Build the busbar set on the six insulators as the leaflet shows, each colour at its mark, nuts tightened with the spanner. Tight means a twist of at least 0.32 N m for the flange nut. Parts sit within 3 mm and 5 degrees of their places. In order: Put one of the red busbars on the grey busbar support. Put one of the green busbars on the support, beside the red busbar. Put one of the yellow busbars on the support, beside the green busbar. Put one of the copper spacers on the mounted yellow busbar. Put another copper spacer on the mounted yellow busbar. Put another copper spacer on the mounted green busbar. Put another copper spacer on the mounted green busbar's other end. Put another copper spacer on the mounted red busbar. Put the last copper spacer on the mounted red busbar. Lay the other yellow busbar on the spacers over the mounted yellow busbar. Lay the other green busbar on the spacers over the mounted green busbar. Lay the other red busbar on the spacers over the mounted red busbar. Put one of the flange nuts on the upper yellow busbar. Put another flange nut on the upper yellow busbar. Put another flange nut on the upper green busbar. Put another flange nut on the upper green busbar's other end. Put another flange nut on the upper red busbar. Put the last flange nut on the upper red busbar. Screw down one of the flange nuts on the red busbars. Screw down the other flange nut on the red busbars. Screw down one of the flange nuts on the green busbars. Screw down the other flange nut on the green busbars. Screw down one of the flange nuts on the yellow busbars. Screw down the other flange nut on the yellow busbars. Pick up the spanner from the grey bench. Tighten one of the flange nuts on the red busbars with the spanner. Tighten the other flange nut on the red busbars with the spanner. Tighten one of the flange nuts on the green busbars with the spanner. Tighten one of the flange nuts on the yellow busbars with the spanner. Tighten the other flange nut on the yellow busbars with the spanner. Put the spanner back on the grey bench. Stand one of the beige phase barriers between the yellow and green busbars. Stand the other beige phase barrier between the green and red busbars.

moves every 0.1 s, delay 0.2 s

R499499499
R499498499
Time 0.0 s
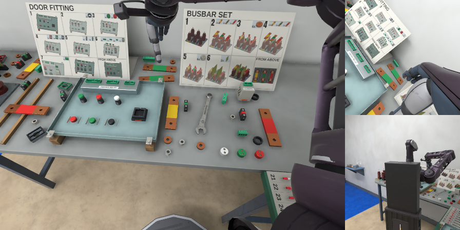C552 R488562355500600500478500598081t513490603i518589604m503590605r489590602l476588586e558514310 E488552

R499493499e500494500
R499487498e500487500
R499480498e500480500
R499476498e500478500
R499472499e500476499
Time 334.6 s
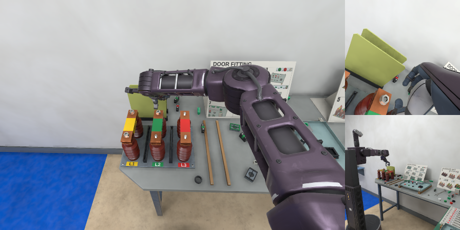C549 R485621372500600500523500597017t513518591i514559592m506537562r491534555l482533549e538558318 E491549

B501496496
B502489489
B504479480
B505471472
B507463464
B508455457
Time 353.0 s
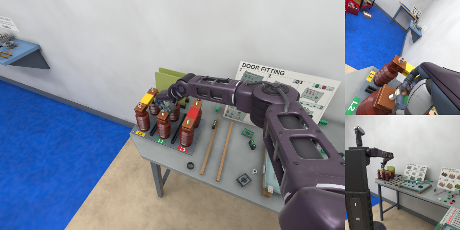C549 R489631372497600501419497559006t515525590i515551592m506538553r492536547l482535543e555567315 E491549

R499507499501500501500e499502500
R499507499
R499505499
hold
hold
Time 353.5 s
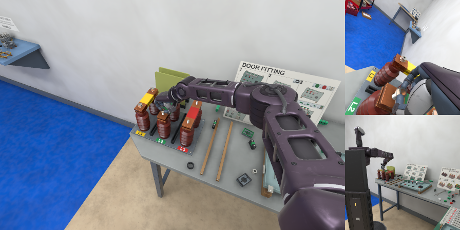C549 R489633372495600502419495559006t515525590i515551592m506538553r492536547l482535543e555568315 E491549

hold
R499502498
R500504498
R500505499
R500506499
hold
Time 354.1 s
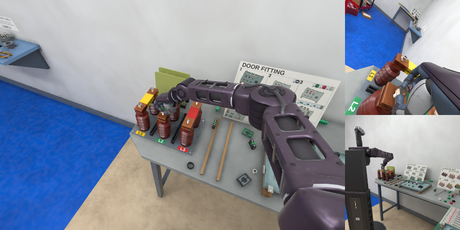C549 R489634373495600503419494558006t515525590i515551592m506538553r492536547l482535543e554569315 E491549

hold
R499500499
R499495499
R499490499
R499487498
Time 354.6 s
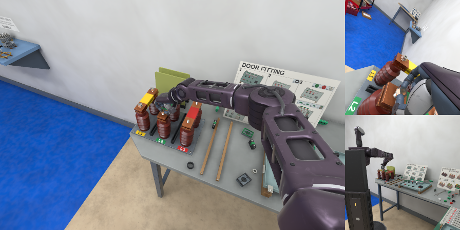C549 R489634372496600502419495558006t515525590i515551592m506538553r492536547l482535543e555568315 E491549

R500490498
hold
hold
hold
hold
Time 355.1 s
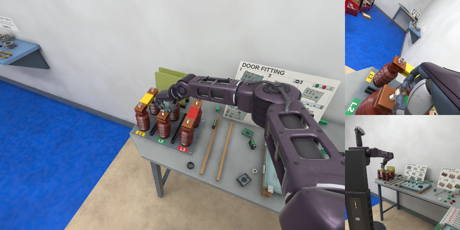C549 R489631372495600503419495558006t515525590i515551592m506538553r492536547l482535543e556566315 E491549

R498505499
R498509499
R499508499
R499503499
hold
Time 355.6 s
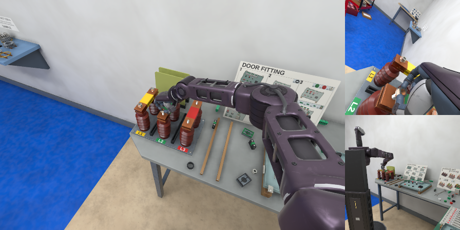C549 R489633373495600502419495558006t515525590i515551592m506538553r492536547l482535543e555568315 E491549

hold
hold
R500501499
R500503499
R500505498
R499505498
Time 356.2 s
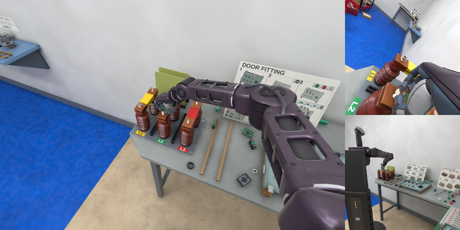C549 R489634373495600503419495558006t515525590i515551592m506538553r492536547l482535543e555569315 E491549

hold
R499505498
hold
hold
R499500498t501505499
R499495498
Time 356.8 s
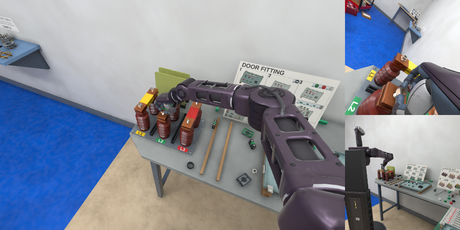C549 R489635373495600503419494559006t514526589i515551592m506538553r492536547l482535543e554569315 E491549

R499490499
R500487499
R500490498
hold
hold
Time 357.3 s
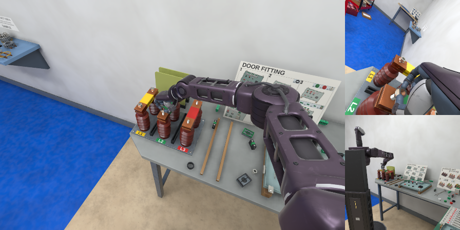C549 R489631372495600503419495559007t515525591i515550592m506538553r492536547l482535543e556567315 E491549

hold
R499503499
R499505498
R499507498
R499506499
hold
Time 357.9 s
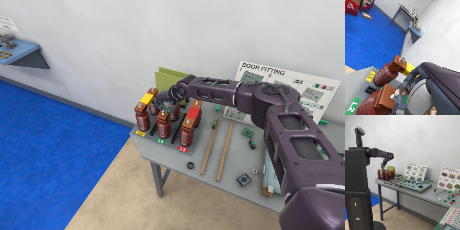C549 R489632372495600503419495558007t515525591i515550592m506538553r492536547l482535543e556568315 E491549

hold
hold
R499501498
R499503498
R499506499e497500500
R499506499
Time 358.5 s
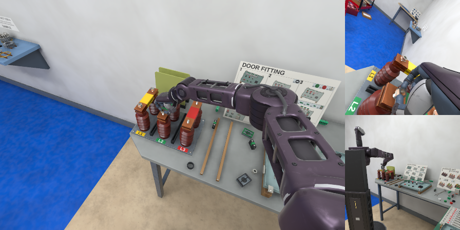C549 R489634372495600503419495558007t515525591i515550592m506538553r492536547l482535543e555569315 E491549

hold
hold
hold
R500501499500512499500e501496501
R500501499500524499500
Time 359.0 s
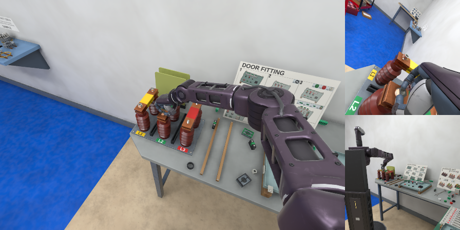C549 R489636372495600503419495559007t515525590i515550592m506538553r492536547l482535543e554569315 E491549

R500501499500533500500
R501501499501537501500
R501501499501542501500
R502501499501548500500
R502500499501551500500
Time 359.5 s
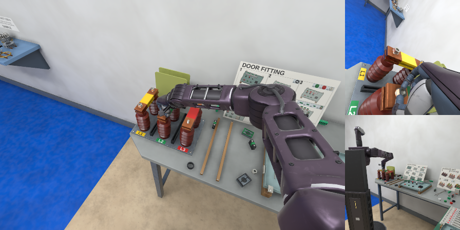C549 R489636372497600504454495589007t515525590i515550592m506538553r492536547l482535543e554570315 E491549

R502500498501548500500e468510501
R502500498501539500500e469502502
R501500498500524500500
hold
R501500499
